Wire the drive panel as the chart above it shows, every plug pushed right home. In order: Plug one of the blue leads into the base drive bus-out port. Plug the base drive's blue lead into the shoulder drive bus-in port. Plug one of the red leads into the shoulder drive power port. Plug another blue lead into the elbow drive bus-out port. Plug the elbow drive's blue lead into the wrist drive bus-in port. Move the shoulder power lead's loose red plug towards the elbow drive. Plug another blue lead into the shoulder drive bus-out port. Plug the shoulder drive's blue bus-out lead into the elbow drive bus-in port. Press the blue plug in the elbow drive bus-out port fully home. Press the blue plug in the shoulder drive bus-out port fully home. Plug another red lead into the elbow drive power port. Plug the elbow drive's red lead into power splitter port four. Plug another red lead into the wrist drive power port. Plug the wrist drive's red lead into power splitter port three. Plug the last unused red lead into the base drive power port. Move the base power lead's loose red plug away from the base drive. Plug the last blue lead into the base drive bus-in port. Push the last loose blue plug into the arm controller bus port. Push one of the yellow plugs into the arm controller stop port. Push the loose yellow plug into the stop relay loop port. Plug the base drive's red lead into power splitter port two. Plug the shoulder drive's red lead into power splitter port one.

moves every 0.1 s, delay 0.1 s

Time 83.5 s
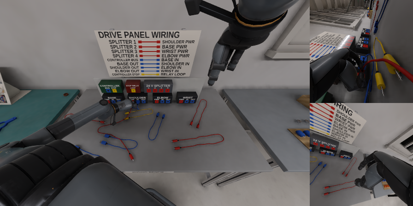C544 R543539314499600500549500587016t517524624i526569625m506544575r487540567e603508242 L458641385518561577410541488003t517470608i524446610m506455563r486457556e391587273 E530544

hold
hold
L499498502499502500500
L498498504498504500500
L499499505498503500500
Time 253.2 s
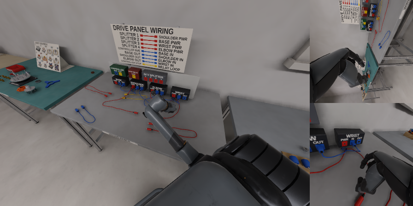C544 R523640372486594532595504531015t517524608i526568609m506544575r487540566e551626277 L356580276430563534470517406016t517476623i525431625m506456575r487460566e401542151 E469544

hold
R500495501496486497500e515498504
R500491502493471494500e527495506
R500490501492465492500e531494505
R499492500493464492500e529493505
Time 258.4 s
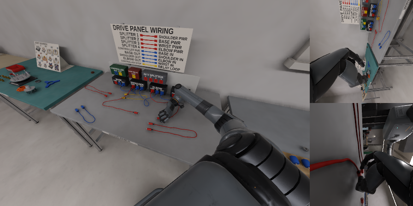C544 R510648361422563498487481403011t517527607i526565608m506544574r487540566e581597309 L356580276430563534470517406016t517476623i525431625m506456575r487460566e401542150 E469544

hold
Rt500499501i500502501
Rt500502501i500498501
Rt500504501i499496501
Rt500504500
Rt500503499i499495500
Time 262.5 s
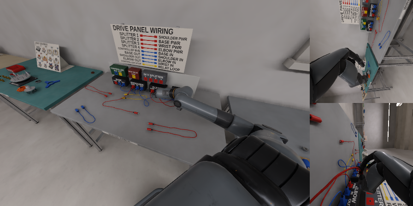C544 R508620391482564574403478495001t516534607i525557609m506545563r486543556e599594292 L356580276430563534470517406016t517476623i525431625m506456575r487460566e400542151 E469544

R498488531501530501500t503513494i499487491m500500501
R500488535500529500500t504515493i499485490
R502490537500523500500
R504493533501514500500
R507497527
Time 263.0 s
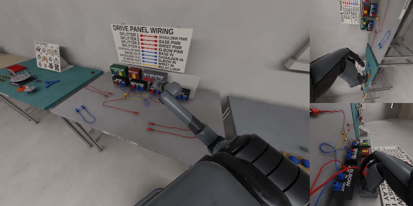C544 R509615407516565575411477539001t516534607i525557609m506545564r486543556e571615294 L356580276430563534470517406016t517476623i525431625m506456575r487460566e401542151 E469544

R507499517
Rt503512494i499487492
Rt503511495i499489493m500500499
Rt502506498i499493496
hold
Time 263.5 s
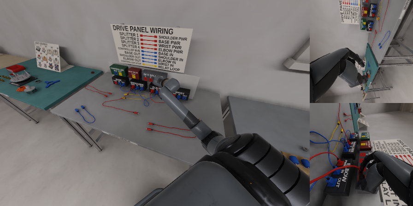C544 R511614415520564574413476543001t517534607i525557609m506545563r486543556e568614298 L356580276430563534470517406016t517476623i525431625m506456575r487460566e400542151 E469544

R500500501
R500500501499501500500
R501500503498501500500
R502501505497501501500
R502500506
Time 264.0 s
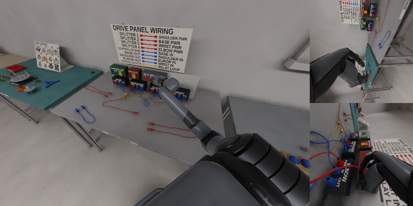C544 R511614415520565573413477544001t517533608i525557609m506545563r486543556e567614299 L356580276430563534470517406016t517476623i525431625m506456575r487460566e400542151 E469544

R502500506
R502500506
R502500505
R502500504t501507497i499492495m500500501
Rt501509496i499491495
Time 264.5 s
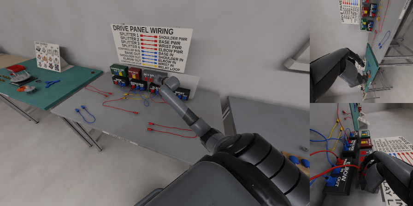C544 R512614418520566572414477545001t517533608i525557609m506545563r486543556e567612301 L356580276430563534470517406016t517476623i525431625m506456575r487460566e401542151 E469544

Rt501511495i499490494
Rt502512495i499489493
Rt503517491i499484489
R502500504t505526484i498477481m500500501r500500501
R503500506t506529481i498474478
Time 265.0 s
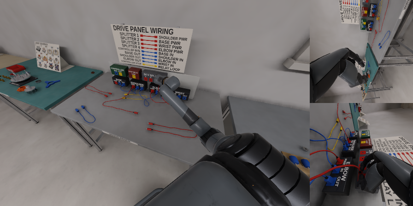C544 R512614418520566572414477545001t517533607i525557609m506545564r486543556e567612301 L356580276430563534470517406016t517476623i525431625m506456575r487460566e401542151 E469544

R504500508t506530481m500500499
R505501509m500500499
R505501510i498473477r500500499
R505502511t507530480
hold
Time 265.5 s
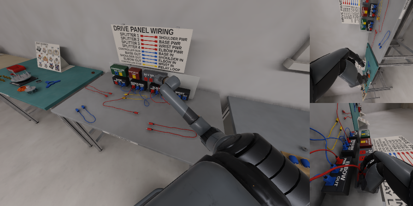C544 R513614420520566572414477545001t516533608i525557609m506545563r486543557e567612303 L356580276431563534470518406016t517476623i525431625m506456575r487460566e401542152 E469544

hold
hold
hold
R501501503t504522487i498480486
R500501500t501507497i499493497
R500501499t500499500i500501500
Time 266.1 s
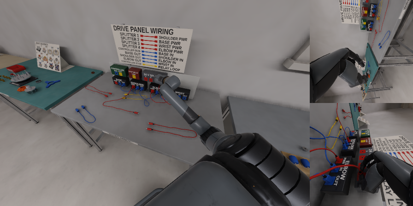C544 R513614420520566572414477545001t516533608i525557609m506545563r486543556e567612303 L356580276430563534470518406016t517476623i525431625m506456575r487460566e401542151 E469544

R500501498t500498500i500502500
R499500496t500497500i500502500
R496498493t500497500i500502500 L500500499
R495492489t501496500i501505500m500499502r500499502
R494488484500499500500t501499500i500503500m500500506r500499505
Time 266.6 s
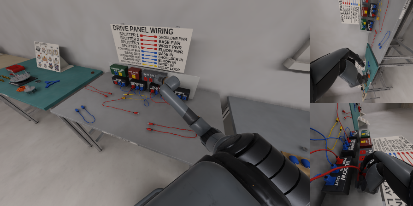C544 R512614418520566572414477545005t516531608i525559609m506545563r486543556e567612301 L356580275430563534470517406016t517476623i525431625m506456575r487460566e401542150 E469544

R492491474500491500500t501495500i501507500m500500506r500498507
R491499464500482499500t501495500i501506500m500500506r500498506
R491505456500473499500m500500505r500499505 L501499501
R491508453500467499500m500499504e557472486
R492511456500466499500m500500503e554461492
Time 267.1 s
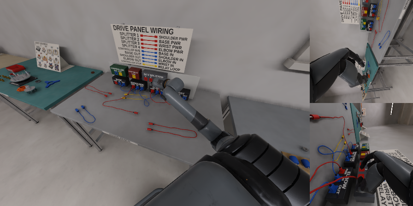C544 R507611402503566575405478523015t517525608i526568609m506544572r487540565e580610295 L356580276431563534470517406016t517476623i525431625m506456575r487460566e401542151 E469544

R493513462500468499500r500500501e544457499
R495514466500468499500m500500501e527469500
R496516467500467499500e511487500
R495517465500465500500e498501501
R495517464500464500500
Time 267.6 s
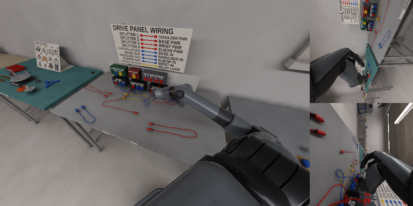C544 R502618381462565566408481465016t517524608i526568609m506544575r487540566e599594292 L356580276430563534470517406016t517476623i525431625m506456575r487460566e401542151 E469544

R494517463501463501500
R493520461501462501500
R492521461500465500500
R492522463500469500500
R494522469500477500500
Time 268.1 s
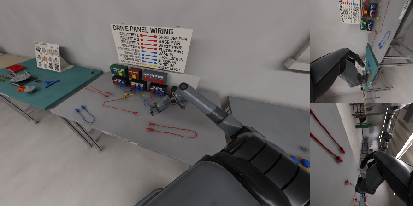C544 R497628359429564530449482416016t517524608i526568609m506544575r487540567e592599296 L356580276430563534470517406016t517476623i525431625m506456575r487460566e400542151 E469544

R496521477500487500500 L500500499
R498516486500494500500
R499508494
hold
R500500501
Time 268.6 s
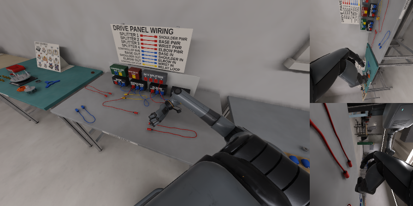C544 R495637348423563513470482406016t517524608i526568609m506544575r487540567e589602297 L356580276430563534470517406016t517476623i525431625m506456575r487460566e401542151 E469544

hold
R500505501t500501500i500499500
R500515501500501500500t500504499i500497499m500500498r500500499
R500522502500502500500t500501500i500499500m500500499r500501500e497504499
R500525502t500503499i500498499r500500499
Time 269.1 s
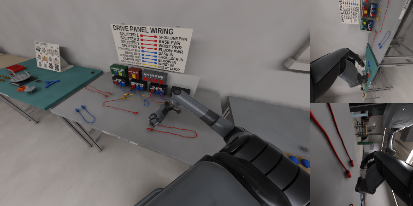C544 R495640349424563513469482407014t517525608i526567609m506544574r487540566e588603297 L356580276430563534470517406016t517476623i525431625m506456575r487460566e401542151 E469544

R500521501500501500500t500501500i500499500m500500501r500500501
R500516500t500500499
R500510500t500502499i500496499m500500498r500500498
Rt500500501i500500501m500500501r500501500
Rt500499501i500501501m500500501r500500501
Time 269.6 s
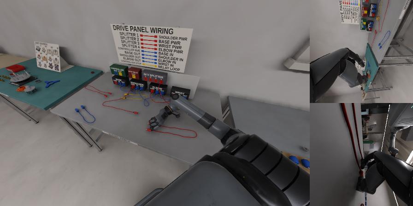C544 R495650349424563514468481407010t517527606i526565608m506544574r487540566e586605296 L356580276430563534470517406016t517476623i525431625m506456575r487460566e401542151 E469544

hold
Rt500504501i499496501
hold
hold
R500503501t500502500i499495500
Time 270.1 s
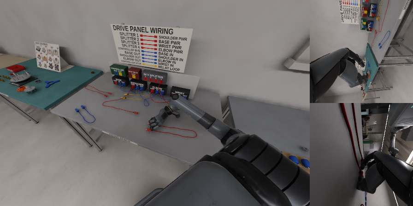C544 R495650349424563514468481407006t517530608i525563609m506544575r487540567e586605296 L356580276430563534470517406016t517476623i525431625m506456575r487460566e401542151 E469544

Ri499495500
Rt500502499
Rt500500499
Ri500498499m500500499r500500499
Rt501503498i500496498m500500497r500500497
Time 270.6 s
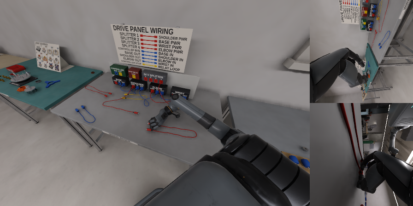C544 R495649349424563514468481407003t517532608i525559609m506544575r487540567e586605296 L356580276430563534470518406016t517476623i525431625m506456575r487460566e401542151 E469544

Rt501504498
Rt501505498i500495498m500500497r500500497
Rm500500497r500500497
Rm500500497r500500497
Rm500500497r500500497
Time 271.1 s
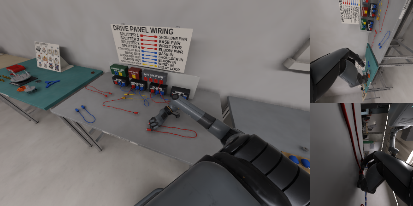C544 R495650349424563514468481407001t517533606i525558608m506544571r487540563e586605296 L356580276430563534470518406016t517476623i525431625m506456575r487460566e401542151 E469544

Rm500500497r500500497
R501501501t501507498i499492497m500500497
R501499501t502512495i499487494m500500497r500501498
R502490502t502513495i499487493
R502477503t503514494i499486492m500501498r500501499
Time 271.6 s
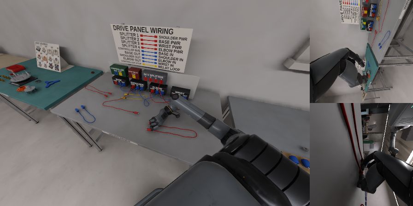C544 R495649349424563514467481407001t517534607i525558608m506544566r487541559e586605296 L356580276430563534470517406016t517476623i525431625m506456575r487460566e401542151 E469544

R508468508501507500500t502511496i499489494m500501498r500501499
R517467516503519499500t502506498i500493496r500501498
R524474523505528498500t502508497i499492495r500501499e532486474
R527486527506534498500t502509496i499490494e529488470
R527497529506536497500t503511495i499489493e524490468
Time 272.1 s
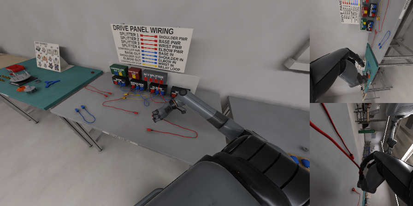C544 R502635357431564535446486417001t516534607i525558609m506545563r486542557e596600290 L356580276430563534470517406016t517476623i525431625m506456575r487460566e401542151 E469544

R526501529505537496500t503512494i499487492e520489472
R523501527505535496500t504514494i499486491e517488480
R519500523504531496500t504514493e512489488
R516500521503529497500e499508487
R517500523503530496500e477539478
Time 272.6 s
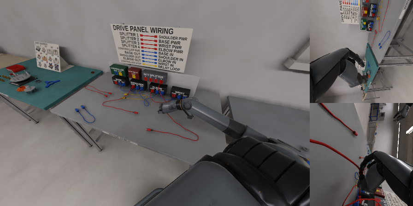C544 R516635373472564572406498465001t516534607i525557609m506545563r486543557e606594279 L356580276430563534470517406016t517476623i525431625m506456575r487460566e401542151 E469544

R520500527503532495500e457558476
R523502533502535494500
R524505539501537493500
R523509540500532494500
R520512539500522496500
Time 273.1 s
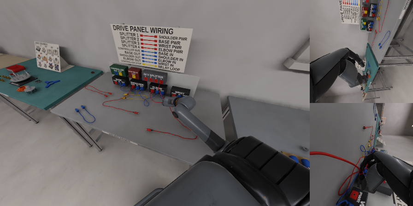C544 R530635389523561576403507524001t516534607i525557609m506545563r486543557e585616273 L356580276430563534470517406016t517476623i525431625m506456575r487460566e401542151 E469544

R516512534500512497500t504515493i499485491
R511510527
R506507517
R502504507
Rt503513494i499487492
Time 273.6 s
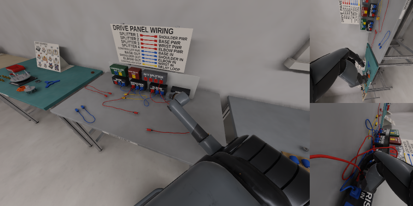C544 R538640404541560568411511544001t516534607i525557609m506545563r486543557e574619282 L356580275430563534470517406016t517476623i525431625m506456575r487460566e400542150 E469544

Rt502509496i499491495r500501499
Rt502507497i499493496
Rt503507497
R500500500500501500500
R501500502498503501500
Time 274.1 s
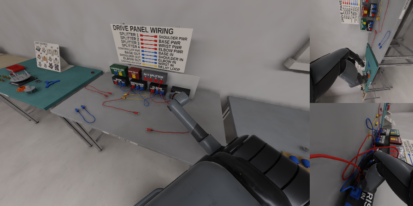C544 R538641405541560569411511544001t516534607i525557609m506545563r486543556e574619283 L356580276430563534470517406016t517476623i525431625m506456575r487460566e401542151 E469544

R502501505497504501500
R502501506498503501500
R502501505
R502500505
R502499505
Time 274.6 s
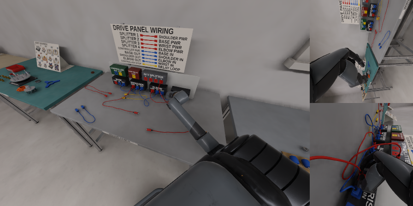C544 R539642407543563565413511548001t516534607i525557609m506545563r486543556e572619285 L356580276430563534470517406016t517476623i525431625m506456575r487460566e401542150 E469544

R502499504t502509497i499491495r500499501
Rt502510496i499490494
Rt502512495i499488493
Rt503513494i499487492
R502501503t504519490i499483488m500500501
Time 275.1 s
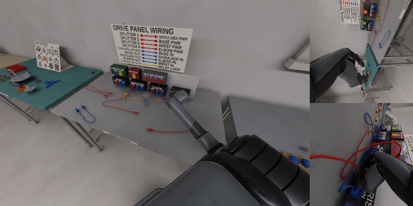C544 R540641408543563565413511547001t516534607i525557609m506545563r486543557e572619286 L356580276430563534470517406016t517476623i525431625m506456575r487460566e401542151 E469544

R502501504t506527483i498475480
R503501506t507529480i498473477
R504501508t507530480
R504501509m500500499
R505501510t507529481
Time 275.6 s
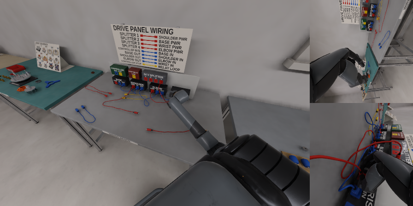C544 R540641409543563565413511548001t515534607i525558609m506545564r486543557e572619287 L356580276430563534470518406016t517476623i525431625m506456575r487460566e401542151 E469544

R505501511
hold
hold
Rt509528482i498474478
R502501503t504514493i499486491
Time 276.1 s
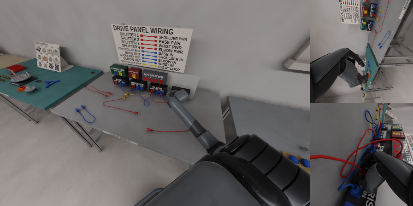C544 R541642410543563565413511548000t514535607i525557609m506545563r486543557e572618288 L356580276430563534470518406016t517476623i525431625m506456575r487460566e401542151 E469544

R500501500t500499500i500499500
R500501499i500501500
R500501498t500498500i500502500
R499500495t500498500i500503500
R497497493t500496500i500503500
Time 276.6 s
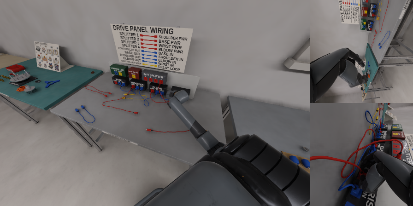C544 R540642409543563565413511548003t513533607i525559610m506545563r486543557e572618286 L356580276430563534470517406016t517476623i525431625m506456575r487460566e401542151 E469544

R496492489t502495500i500505499m500499505r500499504
R495488484500498500500t503498501i500502500m500500506r500499505
R492489475500492501500t503494501i501506500m500500506r500499505
R490492465500485502500i500506500m500500506r500499505e525496475
R489494457501477504500t501496500m500499505r500499505e539487470
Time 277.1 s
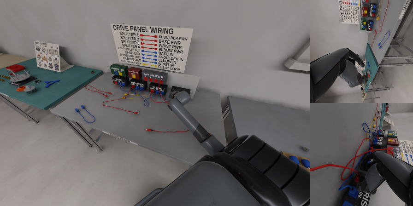C544 R537637399537563568409510540012t516527607i526566609m506544570r487541562e576619281 L356580275430563534470517406016t517476623i525431625m506456575r487460566e401542150 E469544

R488494453501472505500i500502500m500499504
R488494452500468505500m500500502
R487495454499466506500e559444492
R486497459498467506500e544449500
R485497464498468505500e523469502
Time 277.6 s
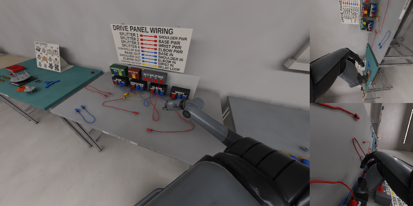C544 R528634375491564577401502487016t517524607i526569609m506544575r487540566e602602269 L356580276430563534470517406016t517476623i525431625m506456575r487460566e400542151 E469544

R482497466497467505500e507488506
R478497467497466505500
R473498469496465505500
R470498470495465505500
R467499471495466504500
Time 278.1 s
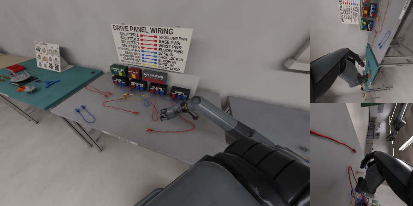C544 R515633356444564553426492433016t517524607i526569609m506544575r487540566e606596274 L356580276430563534470517406016t517476623i525431625m506456575r487460566e400542151 E469544

R464500471495467503500
R464502472495471502500
R467503475496477501500
R475507480497485501500
R483511486498493501500
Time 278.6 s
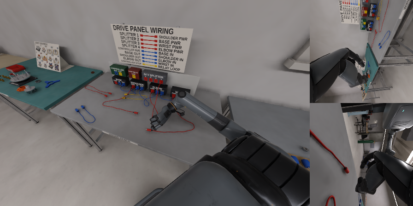C544 R496634340424563514469483407016t517524607i526569609m506544575r487540566e595600290 L356580275430563534470517406016t517476623i525431625m506456575r487460566e401542150 E469544

R491509493
R497503497
hold
hold
R500510501t501501500i500498500e500500501
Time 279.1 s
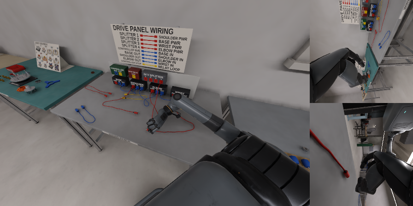C544 R493637337423563510472481406016t517524607i526569609m506544575r487540566e592603291 L356580276430563534470517406016t517476623i525431625m506456575r487460566e401542151 E469544

R500521501500502500500i500498499
R500524501t501504499i500496498m500500498r500500498
R500523500500502500500t499500500i500499500m500500501r500500501
R500519500t500502500i500498500m500500499r500500499
R500514500t500500501i500500501m500500501r500500501
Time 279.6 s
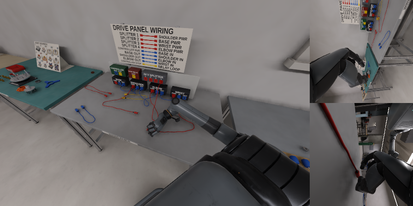C544 R493648337423563512470481407012t517526607i526566608m506544574r487540566e591605290 L356580276430563534470517406016t517476623i525431625m506456575r487460566e401542150 E469544

R500507500t500501500i500499500
Ri500501500
R500502499500500499500i500501501
Rt501502501i500498501
Rt501504501i500496501
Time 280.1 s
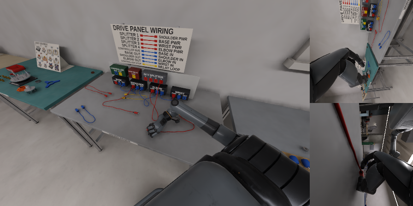C544 R493650337424563513469482407011t517527607i526565608m506544575r487540566e590606290 L356580276430563534470517406016t517476623i525431625m506456575r487460566e401542151 E469544

R501502500
Rt500503500i499495501
hold
Rt500502500i500495500
Rt500497500i499495500
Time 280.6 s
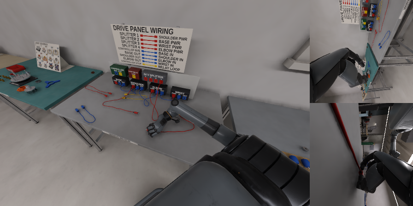C544 R493649337424563512469481407004t517532608i525561609m506544575r487540566e590606290 L356580276430563534470518406016t517476623i525431625m506456575r487460566e401542151 E469544

Ri499495500
Ri499495500
Ri499495500
Ri499495500
Rt500502499i500499499
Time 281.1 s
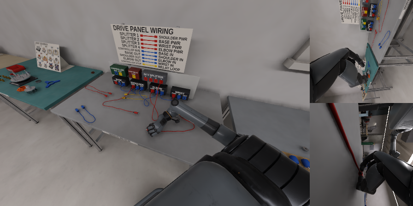C544 R493649337424563513469481407005t517528608i525556609m506544575r487540566e590606290 L356580276430563534470518406016t517476623i525431625m506456575r487460566e401542151 E469544

Rt501505498i500498498m500500499r500500499
Rt501507497i500496497m500500497r500500497
Rt501505498
Ri500495498m500500497r500500497
Rm500500497r500500497
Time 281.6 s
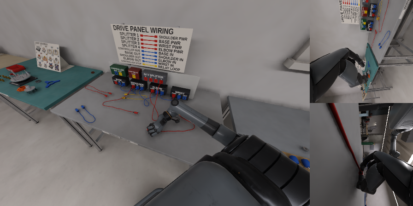C544 R493649337424563513469482407002t517531607i525556608m506544572r487540564e590606290 L356580276430563534470517406016t517476623i525431625m506456575r487460566e401542151 E469544

Ri500494498m500500497r500500497
Rm500500497r500500497
Rt501506499i500492497m500500497r500500497
R501500501t501511497i499489494m500500497r500501498
R501496501t502514494i499486491m500500497r500501498
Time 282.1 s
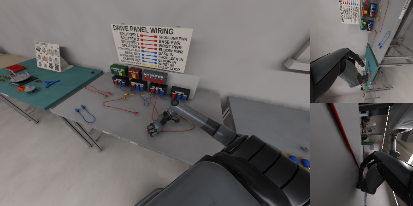C544 R493649337424563513469481407002t517531607i525555609m506544567r487541559e590606290 L356580276430563534470518406016t517476623i525431625m506456575r487460566e401542151 E469544

R501485502t502514494
R501473504500501500500t502511496i499488493m500501498r500501498
R501464513502508500500t502506498i499491495m500501498
R501461523503516499500t503507498r500501499e513487499
R501467534504524499500e514487497
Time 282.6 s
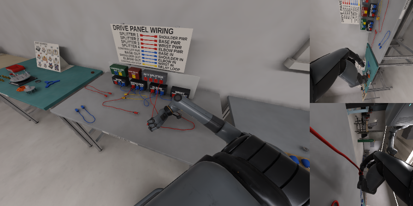C544 R493637342425564520462483409002t516532607i525555609m506545563r486542556e593603290 L356580276430563534470517406016t517476623i525431625m506456575r487460566e401542151 E469544

R500477541505530498500t503509497i499489494
R500484544505534497500t503511496i499488493
R500486543505535497500t503513495i499487491
R499487540505534497500t503514494i499486490
R498487536504532496500t504516493i499484489
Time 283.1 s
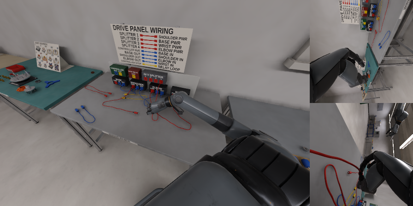C544 R494627365454565561417493444002t516532608i525555610m506545563r486543556e598597289 L356580276430563534470517406016t517476623i525431625m506456575r487460566e401542151 E469544

R498487537504531496500
R497487540504533496500
R497488544503535495500t504515493
R497487547501536494500
R498487550500535494500
